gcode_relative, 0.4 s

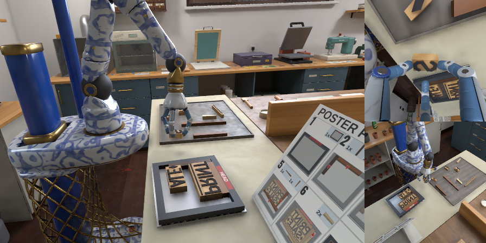R 340 -93 82, -8 -21 -97, 67 -73 11, 53, tips 0 -36 146, 31 18 147, -27 16 146. Base. Camera 298 -879 452, 8 92 -39, 99 -11 -4

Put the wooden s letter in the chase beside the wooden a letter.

G91 G1 X-12.4 Y-114.8 Z0.9 A-0.2 B-0.1 C9.0 S49.5
